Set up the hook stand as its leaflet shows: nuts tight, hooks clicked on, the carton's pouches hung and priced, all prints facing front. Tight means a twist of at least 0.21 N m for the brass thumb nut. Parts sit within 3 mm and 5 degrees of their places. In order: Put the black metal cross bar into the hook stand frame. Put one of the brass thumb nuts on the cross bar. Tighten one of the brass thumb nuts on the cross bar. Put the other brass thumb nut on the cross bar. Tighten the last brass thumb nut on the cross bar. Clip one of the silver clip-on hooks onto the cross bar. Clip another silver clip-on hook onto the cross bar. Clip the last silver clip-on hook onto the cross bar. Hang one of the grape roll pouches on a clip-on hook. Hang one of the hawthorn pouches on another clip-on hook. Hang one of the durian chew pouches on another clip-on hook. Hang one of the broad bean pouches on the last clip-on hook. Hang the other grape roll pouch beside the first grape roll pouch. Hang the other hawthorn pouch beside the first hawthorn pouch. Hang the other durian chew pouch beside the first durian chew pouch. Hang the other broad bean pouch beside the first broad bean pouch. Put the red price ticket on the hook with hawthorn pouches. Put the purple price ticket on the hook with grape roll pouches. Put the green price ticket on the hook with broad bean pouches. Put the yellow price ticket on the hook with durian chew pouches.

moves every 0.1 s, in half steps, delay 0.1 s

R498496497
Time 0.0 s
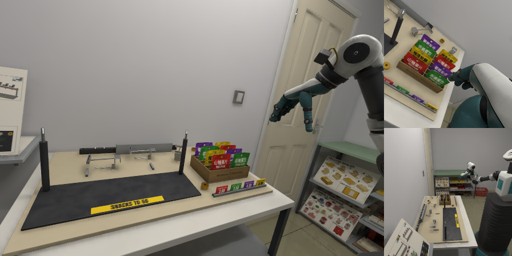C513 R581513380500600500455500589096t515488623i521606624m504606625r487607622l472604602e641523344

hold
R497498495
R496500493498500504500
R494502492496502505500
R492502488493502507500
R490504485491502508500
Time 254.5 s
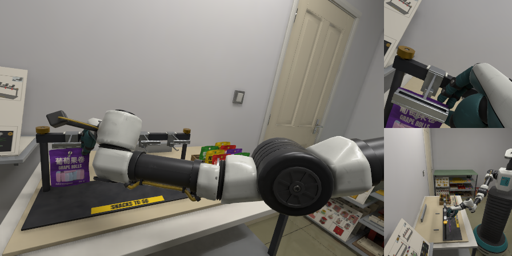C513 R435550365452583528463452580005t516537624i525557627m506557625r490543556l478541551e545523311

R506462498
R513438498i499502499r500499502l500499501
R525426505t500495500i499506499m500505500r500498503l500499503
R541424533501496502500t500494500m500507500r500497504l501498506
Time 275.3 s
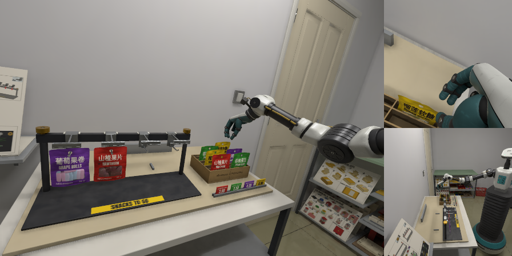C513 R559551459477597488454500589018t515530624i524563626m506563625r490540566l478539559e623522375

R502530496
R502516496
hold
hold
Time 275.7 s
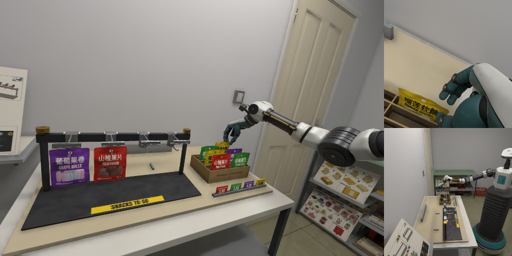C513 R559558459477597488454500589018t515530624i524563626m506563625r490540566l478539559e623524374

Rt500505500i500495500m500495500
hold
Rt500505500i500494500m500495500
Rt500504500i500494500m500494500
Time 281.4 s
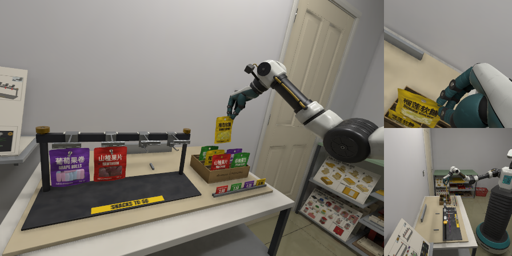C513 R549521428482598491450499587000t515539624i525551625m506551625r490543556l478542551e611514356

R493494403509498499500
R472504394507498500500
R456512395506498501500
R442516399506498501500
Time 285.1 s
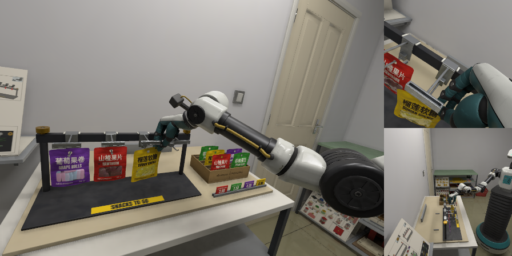C513 R484547382467595499439480577000t515540624i525551625m505552625r490543556l478542551e579526319

R493504512504510499500
R494504509508512502500
R496500505511516505500
R498500504512518507500
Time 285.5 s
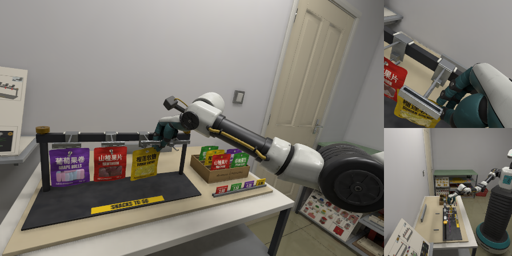C513 R482548384467594505445477581000t515540624i525551625m505552625r490543556l478542551e577524318

R498498504513520508500
R499498506517516511500
R497498507519512511500
R497500509522508512500
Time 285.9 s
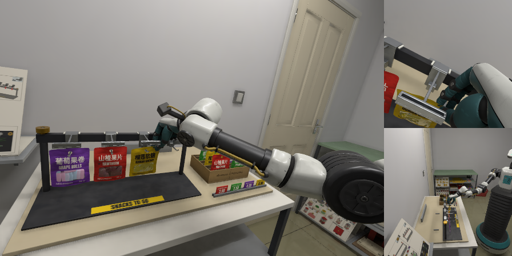C513 R481549387463591518457466584000t515540624i525551625m505552625r490543556l478542551e577526315

R496500508521504510500
R496502505516502509500i497491497
R498500504512500507500
hold
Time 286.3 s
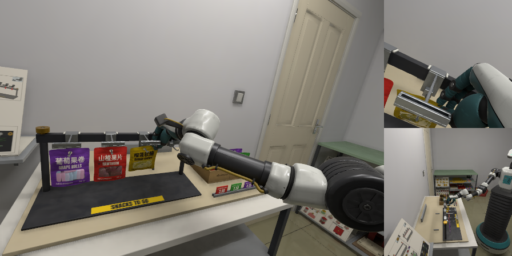C513 R480549389458585530462453580000t515540624i524551626m505552625r490543556l478542551e579529315

hold
hold
hold
hold
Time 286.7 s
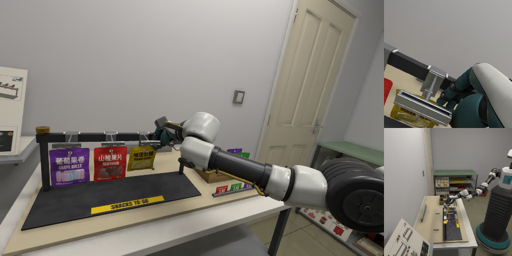C513 R480549389457584532463451579000t515540624i524551626m505552625r490543556l478542551e579529315

hold
R502498499
hold
hold
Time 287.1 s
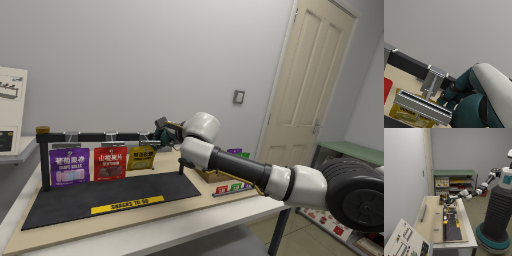C513 R480550389457585532463451579000t515540624i524551626m505552625r490543556l478542551e579529315

hold
Rt501508497i498495498m500496498
Rt501500500i500499500m500499500
Rt500498500i500502500m500502500
Rt500497500i500503500m500504500
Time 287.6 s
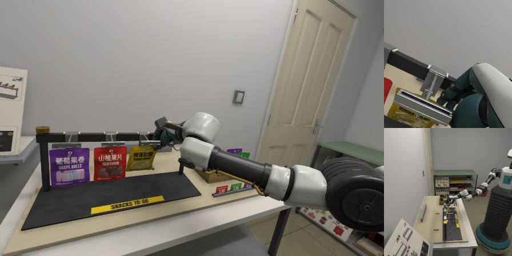C513 R480550390457585532463451579000t515539624i524552626m505552626r490543556l478542551e579529315

Ri500503500
R502496496i500502500
Ri501504500
Ri501505499
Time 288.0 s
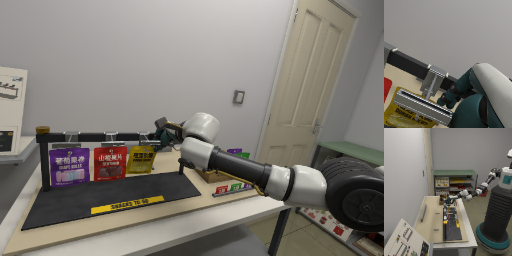C513 R480550390457585532463451579003t515535624i523551626m505556626r490543556l478542551e579529315

Ri501506499
Rt500501500i501509499m500501500r500499502l500499501
Rt500502500i500505500r500498503l500499503
Ri500502501r500498504l501499504
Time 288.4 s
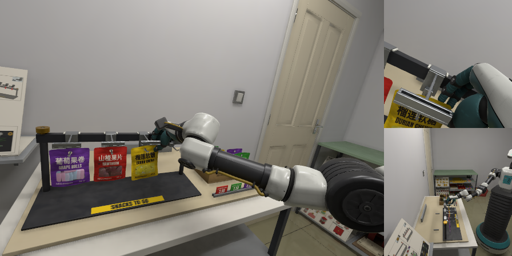C513 R480550390457585532463451579006t515536624i524557625m505557626r490543556l478541551e579529315

Rt500501500i499499500r500499504l501499502
Rt500499500i500498500m501500500r500499504l500500502
Rr500499505l500500502
Ri500499500
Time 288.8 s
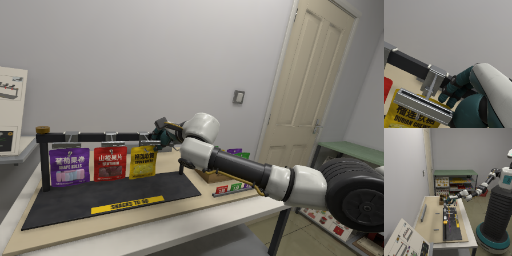C513 R480550390457585532463451579006t515537624i524558625m506557626r490540562l478540555e579529315

Rl501500502
hold
R502494496r500500501l500500502
hold
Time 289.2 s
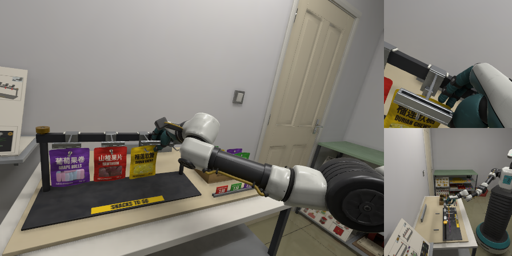C513 R480550390457585532463451579006t515536624i524557625m506557626r490540565l479540557e579529315

hold
hold
R501496497501502502500l501499501
Rt500504501i500495500m500494500
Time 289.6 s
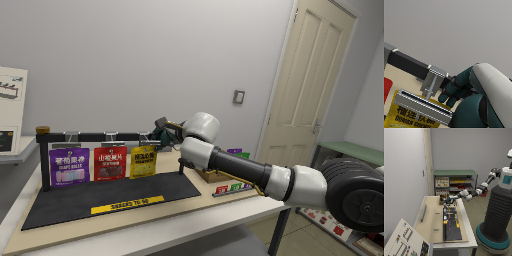C513 R480550389457584532463451579006t515536624i524557625m506557626r490540566l478540559e579529315

R501494497498502501500
Rt500505500i500494500m500494500
Rt500505498i499498499m500498498
Rt501511496i498496498m499496497r500501498l500500498
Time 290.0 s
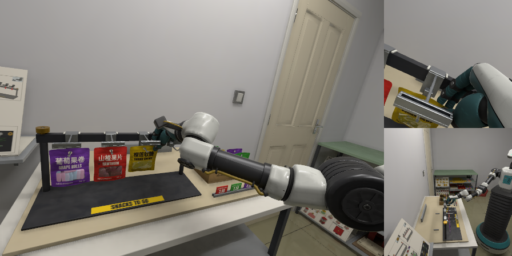C513 R480550390457584532464452580000t515538625i524553626m507552626r490540566l479539560e579529315

Rt502517493i498494497m499494496r500500497
Ri498493496m499493496r500500497l501500497
Rt502516494i498491497m500492496r500500497l501501497
Rr500500497
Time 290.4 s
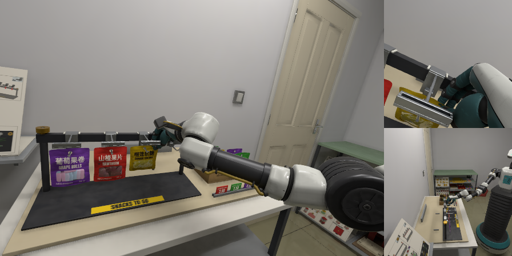C513 R480550390457584532464452580000t515541624i523553625m506552625r490540563l479539557e579529315

Ri499491497r500500497l500500498
R503496498r500500497l500500498
hold
Ri498493497m498492496r500501497l500501498
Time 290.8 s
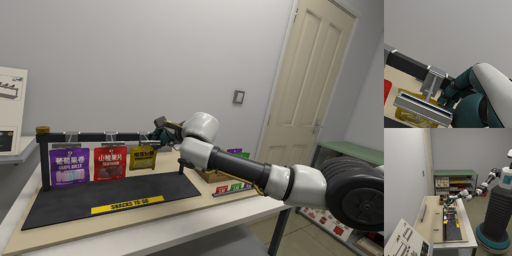C513 R480550390457584532464452580000t515540624i524552625m507552625r490540560l479540554e579529315

R502496496500498500500
hold
R502496496501498502500r500501499l500501499
R502498496
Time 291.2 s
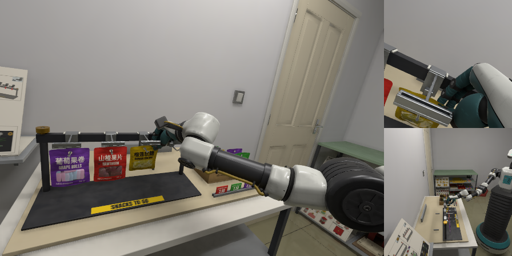C513 R480550389457584531463452579000t515540624i524553625m506552625r490541557l478541552e579529315

R502498496500498500500
R502496496r500501499
hold
hold
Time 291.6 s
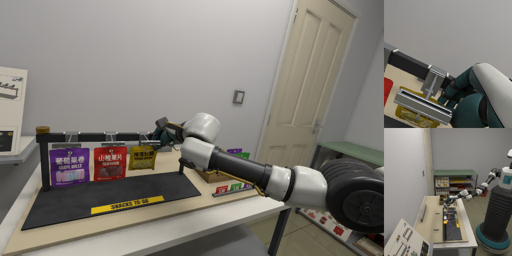C513 R480550389456584531462451579000t515540624i524553625m506552625r490542556l478542551e579530315

R502496496
R503496493
hold
Rt501512496i499494498m500495498r500501500
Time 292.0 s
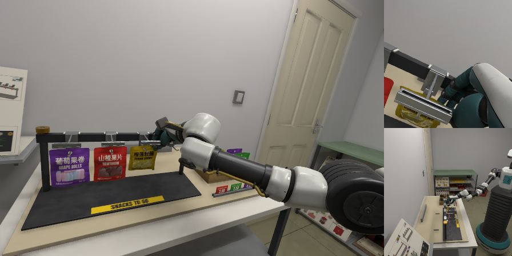C513 R480550389456584531462452579000t515540624i524553625m506552625r490542556l478542551e579530315

Rt500504499i499498499m500498499
Rt500499500i500501500m500501500r500499500
Rt500497500i500503500m500503500r500499500
Ri500503500m500503500
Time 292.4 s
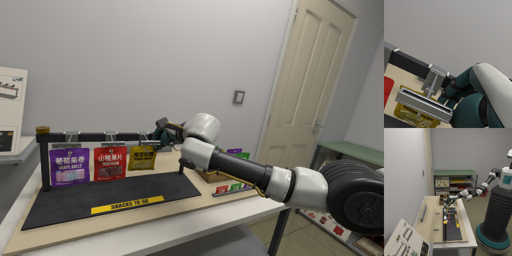C513 R480550389456584531462452579000t515539624i524554626m506553625r490542556l478542551e579530314

Rt500498500
hold
hold
Ri500501500m500501500r500499502l500499501
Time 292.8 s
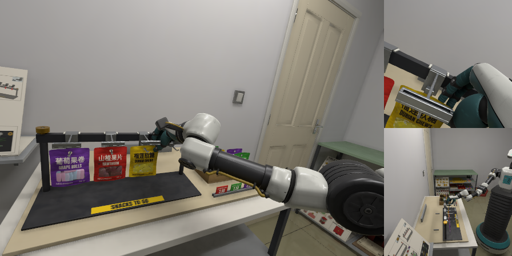C513 R480550389456584531462452579005t515536624i524557626m506556625r490542556l478542551e579530314

Rm500502500r500498503l500498504
Rr500499506l500499503
Rl501499506
Rr500500503
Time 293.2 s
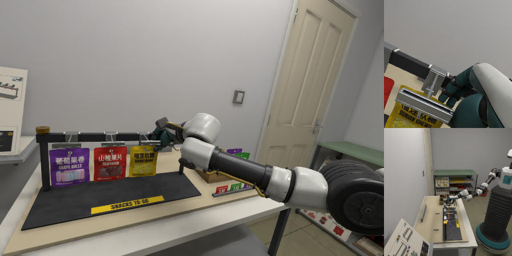C513 R480550389456584531462452579006t515536624i524558626m506558625r491540561l478540555e579530314

Rr500500502
R503488498r500500502
R503474498l500500501
R508454497r500500502
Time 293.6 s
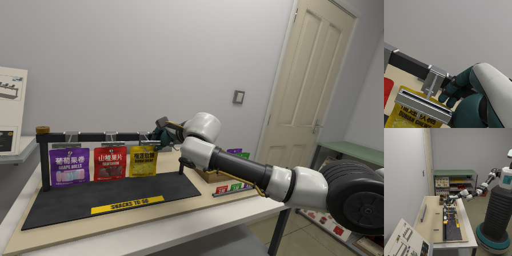C513 R480550389456584531462452579006t515536624i524558626m506558626r491540564l479539559e579530314

R515436497
R531428510499500498500t500494500i500506500m500506500
R552432535492500496500
R571444556488500493500
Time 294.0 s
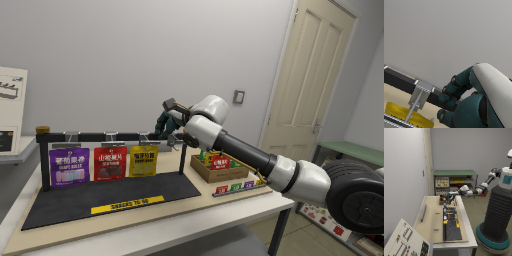C513 R484537391456585530462452579012t515534624i524561626m506561625r491540566l479539559e580530315

R582458568484498491500i500501500
R586472570484498491500
R586482570484498491500
R588492571483500492500
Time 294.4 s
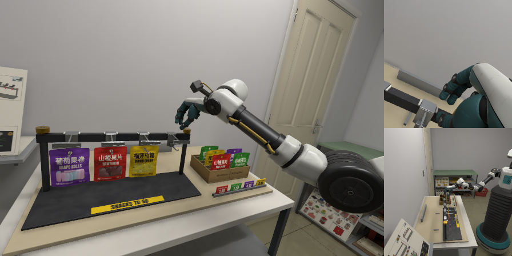C513 R500530404461590520459463584018t515531624i524563626m506564626r491540566l479539559e586529326

R586500570483500492500
R586508570484500491500
R586518570484498491500
R584528569482498491500
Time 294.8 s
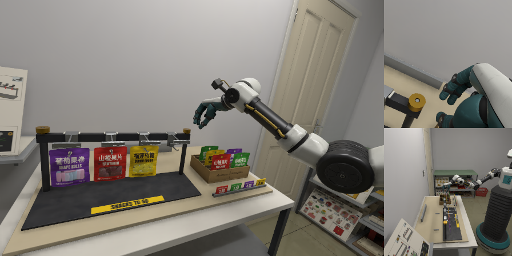C513 R516531417465593511457474587018t515531624i524563626m506564626r491540566l479539559e595527339

R581538564482498491500
R576548560482500491500
R566556552482500491500
R550552539484500491500
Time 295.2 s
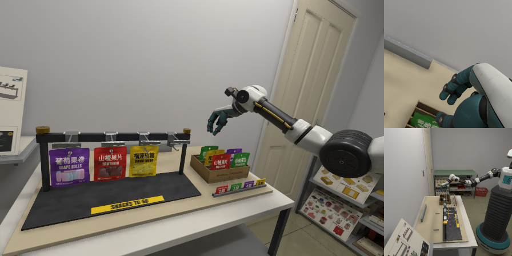C513 R534542432472596496455490589018t515531624i524563626m506564626r491540566l479539559e604522349

R534542523488500493500
R518526509492500496500
R510510501
hold
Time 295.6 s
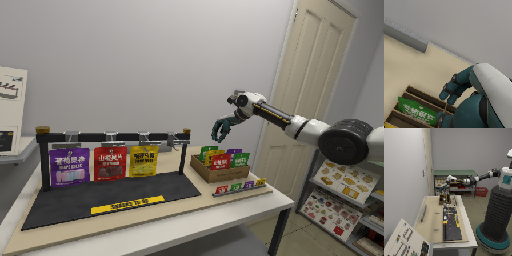C513 R540550437476596488454500589018t515531624i524563626m506564626r491540566l479539559e604515352

hold
hold
R504510495
R504526495
R504534495
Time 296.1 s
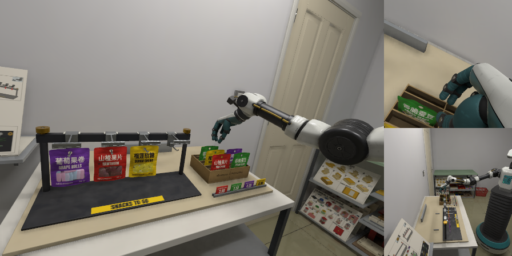C513 R540551437477597488454500589018t515531624i524563626m506564626r491540566l479539559e604515352

R502528496
R503516493
hold
hold
